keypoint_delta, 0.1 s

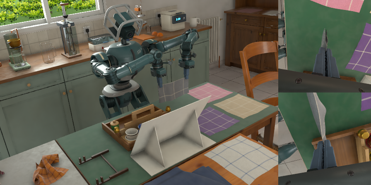R 71 714 1686, 7 100 1, 51 -2 -86, 2. L 252 716 1798, -4 100 -4, 52 -1 -85, 2. Base. Camera 901, -4 41 91, 100 9 0

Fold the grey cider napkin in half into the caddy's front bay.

R473499481504500492499500500 L472499482500500500505500492 B500500500
